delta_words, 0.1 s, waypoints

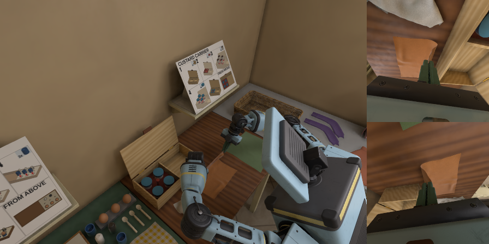R 249 1027 947, -33 91 -24, 74 9 -66, 2. L 83 1025 761, 12 96 27, -75 -10 66, 2. Base. Camera 1141, 0 65 76, 100 0 0

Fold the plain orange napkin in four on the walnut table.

R right 18 down 8 near 16 tipaway 3 tipleft 3 close 2 L right 19 down 8 near 16 tipaway 3 tipleft 3 close 2 B500500500
